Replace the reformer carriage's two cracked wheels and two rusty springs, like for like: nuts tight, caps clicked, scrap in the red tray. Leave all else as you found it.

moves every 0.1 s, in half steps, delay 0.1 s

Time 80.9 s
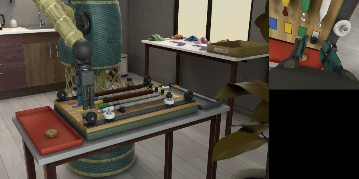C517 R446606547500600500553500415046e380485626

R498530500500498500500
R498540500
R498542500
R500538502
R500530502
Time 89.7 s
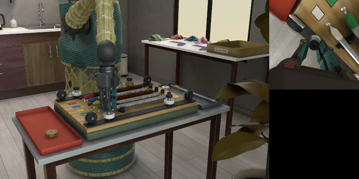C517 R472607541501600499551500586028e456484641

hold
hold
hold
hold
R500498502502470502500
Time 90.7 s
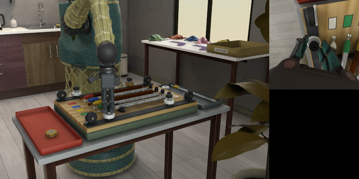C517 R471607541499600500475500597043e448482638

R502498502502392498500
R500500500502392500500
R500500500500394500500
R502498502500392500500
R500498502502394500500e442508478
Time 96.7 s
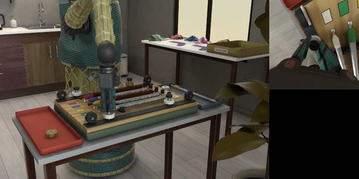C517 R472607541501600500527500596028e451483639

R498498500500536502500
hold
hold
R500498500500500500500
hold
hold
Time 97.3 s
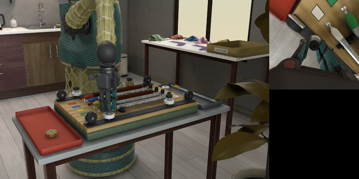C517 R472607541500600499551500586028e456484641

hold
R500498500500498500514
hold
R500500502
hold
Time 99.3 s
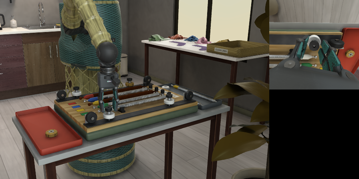C517 R471607541499600500407499462043e425482629

R502500500500392498500
R502498502500392498500
R500498502502392500500
R500500502502392500500
R502500500500394500500
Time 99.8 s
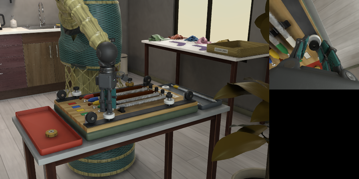C517 R471607541499600500485500401043e412487625

R500498500500394498500e457524486
R502498502502394498500
R500500502500394500500
R502500500500392500500
R502498502502392500500
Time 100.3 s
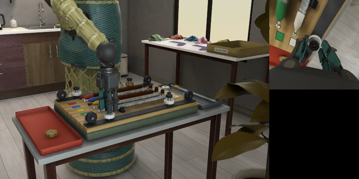C517 R471607541500600500576500435043e402493621

R500498502502392500500e467528491
R500500502500392498500
R500500500500392498500
R502498502500398500500
R502498502500434500500
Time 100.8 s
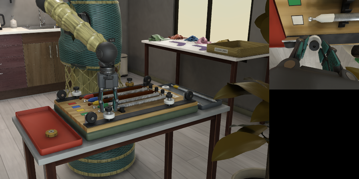C517 R471607541500600500595500532043e395500619

R502498500500476500500
R500500500
hold
hold
R500498502500500500500
R500498502500500500460
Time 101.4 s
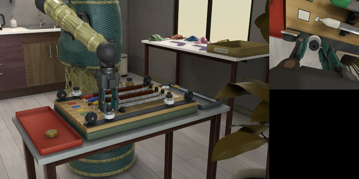C517 R471607541500600500587500550043e394501619

R500498500500500500460
R500498500500500500461
hold
R502498502500520500500
R502498502500564500500e510490503
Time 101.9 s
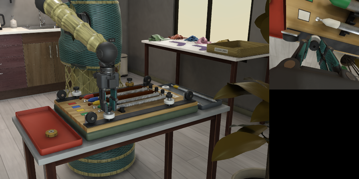C517 R471607541500600500588500548029e393501619

R502498502500596500500
R502498502500606500500
R502498502498606500500e522478506
R502498502498608500500
R500498502498608500500
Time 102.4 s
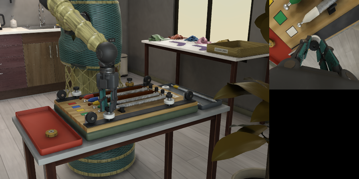C517 R471607541500600500592500460029e398496620

R500498502498608502500
R502498502498608502500
R502498502498608502500e533478511
R502498502498606502500
R500498502498606502500
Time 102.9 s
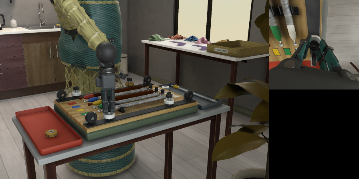C517 R471607541501600500512500401028e406490623

R500498500500608502500
R500498500500608502500
R500498500498608502500
R500498500498608502500
R500498500500606502500e549488515
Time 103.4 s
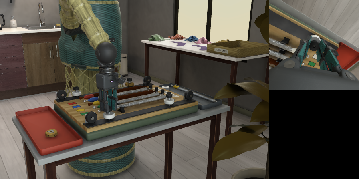C517 R471607541501600500421501438028e418484627

R500498500500606504500
R500498500500606504500
R500498500500608504500
R500498500500608504500e552496519
R500498500500606504500
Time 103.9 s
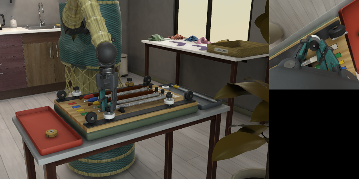C517 R471608541501600500406501535028e431481632

R498498500500608502500
R498498500500608504500
R498498500500608504500
R498498500502608502500
R498498500502608502500
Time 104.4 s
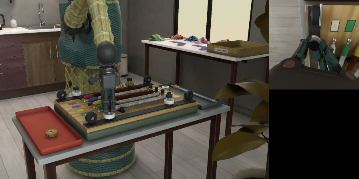C517 R472608541501600499482501598028e445481637

R498498500502608502500
R498498500502586502500
R498496500502542502500
R498496500502512502500
hold
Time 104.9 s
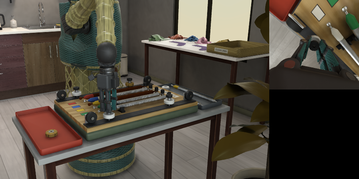C517 R472608541501600499551500586028e456484641

hold
R498496500502498502514
hold
hold
hold
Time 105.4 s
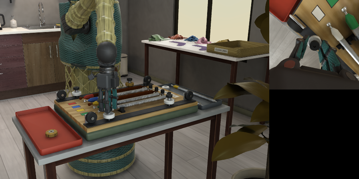C517 R471607541500600500551500586043e456485641

R500502502500478500500
R500500502500436500500
R500500502500404500500
R500500500502394500500
R500498500502394500500e442490478
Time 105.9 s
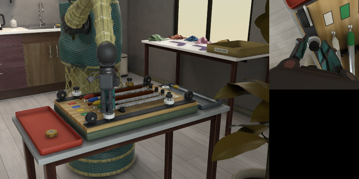C517 R471608541500600500500500600043e451483639

R502498502502392498500
R500498502500392498500
R502498500500392500500
R502498502502392500500
R500500502502394500500
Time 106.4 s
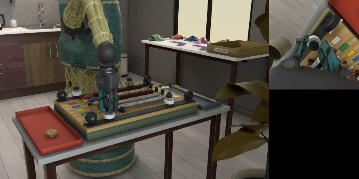C517 R471608541499600500414500551043e437481634

R500500500500394498500
R502500500500392498500
R502498502502394500500
R500498502502394500500
R500500500500394500500e448516481
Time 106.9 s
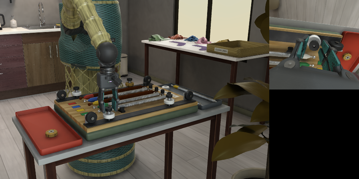C517 R471607541499600500412500453043e423483629

R500500502500392500500
R500500502502392498500
R502498500502394498500
R502498500500392500500
R502498502500394500500
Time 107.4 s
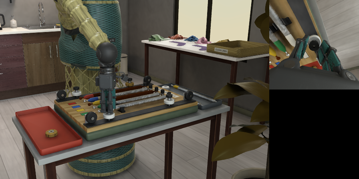C517 R471608541500600500495500400043e410488624

R502500502500394500500
R500500502502392498500e459528488
R500500502502392498500
R500498500500392500500
R502498500500394500500
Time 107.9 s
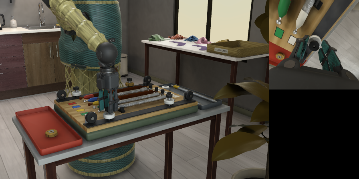C517 R471608541500600500583500444043e401494621

R502498502500394500500
R500500502500394500500e471526491
R500500502502392500500
R500500500502412500500
R502498500500456498500
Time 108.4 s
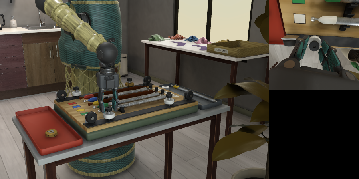C517 R471608541499600500592501540043e394501619

hold
R500498502500500500500
hold
R502500502500500500460
R502498502500500500460
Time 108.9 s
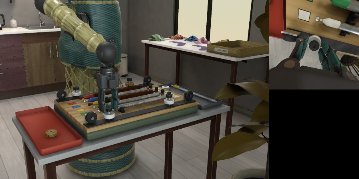C517 R471608541500600500587500550042e393502619

R500498502500500500462
hold
R502498502500520500500
R502498502500562500500
R502498502500594500500e516482506
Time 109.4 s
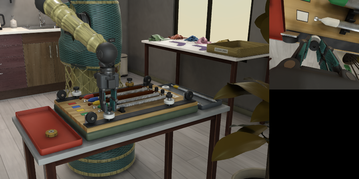C517 R471608541500600500592500539028e393501619

R502498502498604500500
R500498502498604500500
R500498502498604502500e523478508
R502498502498606502500
R502498502498604502500
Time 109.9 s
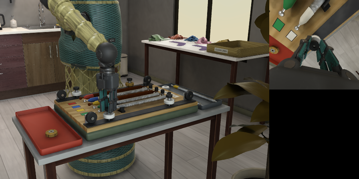C517 R471608541500600500583500444028e399496620

R502498502500604502500
R500498502498604502500
R500498502498604502500
R500498502500604502500e535480511
R502498500500604502500
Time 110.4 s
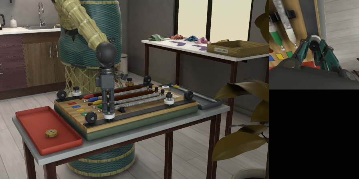C517 R471608541501600500498500400028e408489623

R502498500500604502500
R500498500500592502500
R500498500500568502500
R500498500500548502500
R500498500500536502500
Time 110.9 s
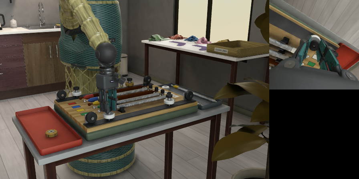C517 R471608541501600500426501432028e417485626

R500498500500532502500
R500498500500528502500e512498503
R500498500500526502500
R500498500500530502500
R500498500500532502500
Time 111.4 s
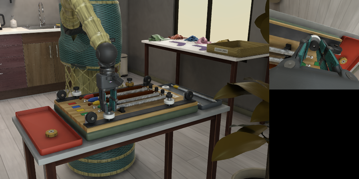C517 R471608541500600500413500451029e420484628

hold
hold
R500496502500510500516
hold
hold
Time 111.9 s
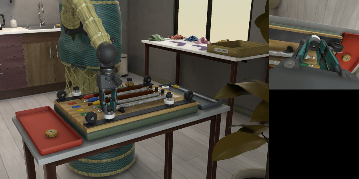C517 R471608541500600500409500460032e422484628

hold
R502496502
R500482500
R500464502
R503454510
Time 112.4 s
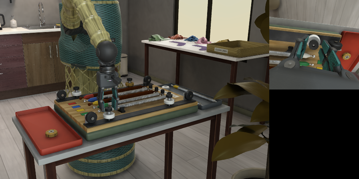C517 R471605540500600500407500462044e422482629

R506454523
R508472545500502500500
R510490565500504500500
R514498588500506500500
R518498602500506500500e508440541
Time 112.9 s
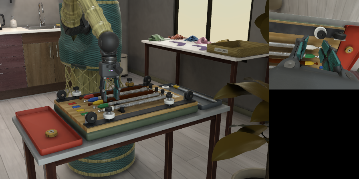C517 R473598552500600500407500464044e421471634

R520498608500506500500e510442543
R518498608500508500500e516446544
R518500608502508500500
R518500608502506500500
R517498610502506500500
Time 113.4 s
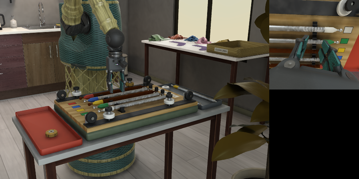C517 R478598582500600499404500471044e425455647

R517498610502506500500
R520498608502506500500
R520500606502506500500
R518500608500506502500
R518498608500506500500
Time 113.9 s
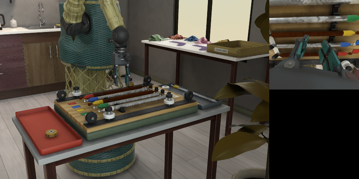C517 R483598612500600499403500477044e434443662

R520498608502506500500
R518500608502508500500
R518500606502508500500e529476555
R520500608502506500500e527478553
R518500602500506500500
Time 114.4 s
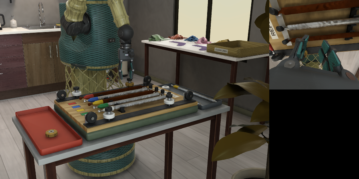C517 R488598642500600499401500483044e444435679

R517500596500506500500
R515500578502504500500
R509498553
R503500526502502498500
hold
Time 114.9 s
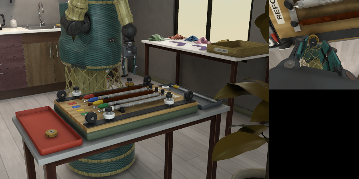C517 R491598663500600499401500487044e452431693

hold
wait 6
R500500500
hold
hold
R500518502
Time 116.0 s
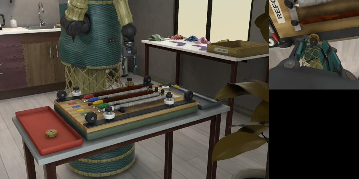C517 R491598663500600500401500487044e452431693

R500536504
R502544504
R502538500
R498522502
hold
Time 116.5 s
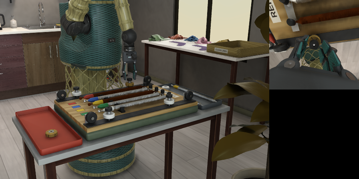C517 R492607663500600500401500487044e458436689

R500500502
R500500500500500502460
R500500500500500502460
R500500500500500500460
hold
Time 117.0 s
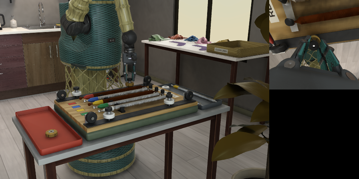C517 R492608663500600500401500487029e459437689

hold
hold
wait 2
R498500500502454500500
R498500500502408500500
R498500500502394500500
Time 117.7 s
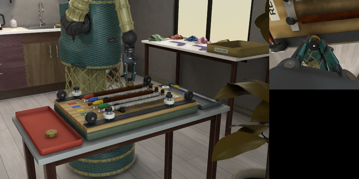C517 R492608663500600500403500474028e458437688

R498500500502392500500
R498500500502392500500e450510441
R498500500502392500500
R498500500502392502500
R498500500502394502500
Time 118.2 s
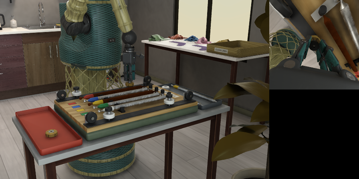C517 R492607663501600499472499404028e447439675

R498500500504394502500
R498500500502394502500
R498500500502394502500
R498500500502394502500e431546423
R500500500502394504500
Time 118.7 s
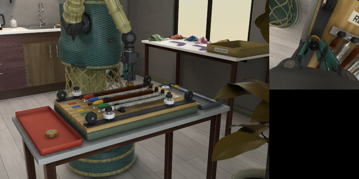C517 R492607663501600499567499426028e433445660

R500500500502392504500
R500500500502394504500
R500500500502394504500e453550447
R500500500502392504500
R500500500500402504500
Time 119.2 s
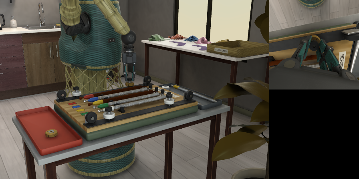C517 R491607663501600500598499519028e417457643

R500500500500440504500e486524479
R500500500500478504500
hold
hold
R500500500500502502514
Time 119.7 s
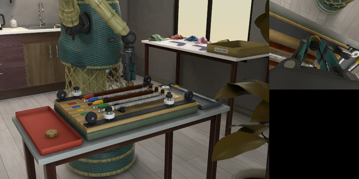C517 R491607663501600500578499562028e412463638

hold
hold
hold
R500500502500508502500
R500500500500546502500
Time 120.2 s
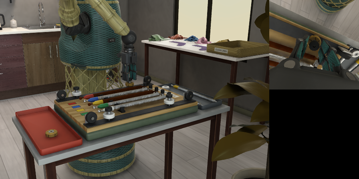C517 R491607663500600500579500562043e412463638

R500500500498586500500
R502498502498604500500e537462538
R502498502500606500500
R500500500500606500500
R500500500498608500500e549458553
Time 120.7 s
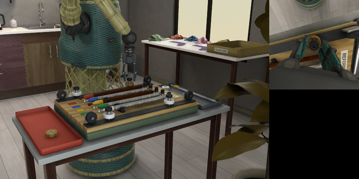C517 R492607663500600500600500492043e420455646

R502498502498608500500
R500498502500606500500
R498498500500608500500
R500500500500608502500
R500500500500608502500
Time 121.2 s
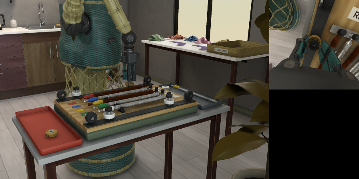C517 R491607663500600500544500410043e434444662

R500500500498606500500
R500498500498606500500
R500498502500606500500
R500500500500606500500
R500500500500606500500e538494542
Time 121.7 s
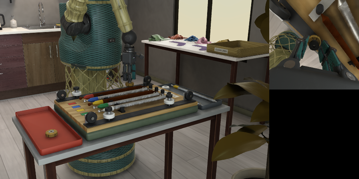C517 R491607663500600500446500416043e449438678

R500498500500608502500
R500498502498606502500
R500500502498606500500e534498540
R500500502500606500500
R500500500500606500500
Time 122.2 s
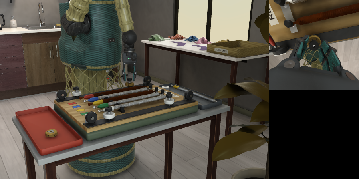C517 R492607663500600500400500503043e459437690

R500500500498606500500
R502500502498606500500
R500500500500606500500e530506539
R500500498500604500500e520504526
R500500500500600500500e509502511
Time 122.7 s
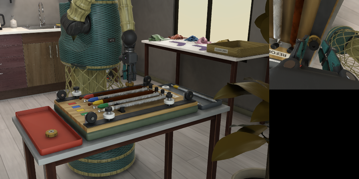C517 R492607663500600500451500587043e469438701

R500498500498596500500e500498500
R500500500498596500500e496498496
R500500500500570500500e496500496
R500500502500530500500
hold
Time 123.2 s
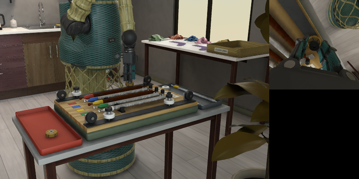C517 R492607663500600500534500594043e470438702

R500498500500500500500
hold
R500500500500500500460
R500500500500500500460
R500500502500500500460
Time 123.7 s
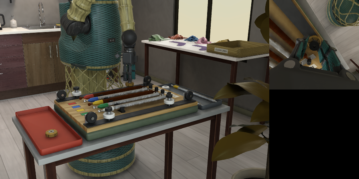C517 R492607663500600500537500593041e470438703

hold
hold
R500500500500470500500
R500500500500426500500
R500500500502402500500e462494454
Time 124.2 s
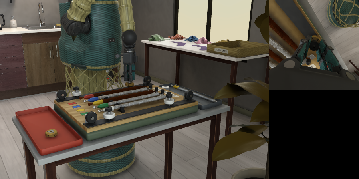C517 R492607663500600500528500596028e469438701

R500500500502394500500
R500500500502392500500
R500500500502394500500
R500500500502394500500
R500500500502394500500e460502452
